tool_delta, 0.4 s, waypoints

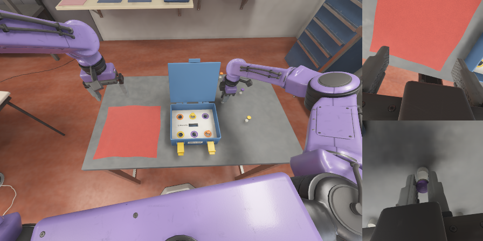R 245 636 515, 0 100 0, -3 0 100, 18. L -262 421 358, 0 100 0, 98 0 17, 94. Base. Head -10 60. Camera 676, 0 87 50, 100 0 0

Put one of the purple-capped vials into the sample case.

R497478461500500500494 L500500500 B500500500
